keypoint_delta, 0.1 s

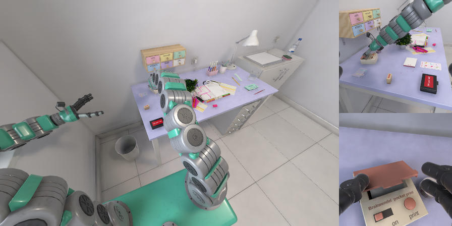R -142 655 946, -10 57 81, 92 -27 30, 63, tips 0 -41 146, 12 39 147, -12 39 147. L -409 439 438, 74 7 67, 67 9 -74, 126, tips 0 75 145, 12 -74 147, -12 -74 147. Camera 738, 0 76 65, 100 0 0

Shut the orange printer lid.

R507510495496501499504499501t500500500i500500500m500501500 L500500500
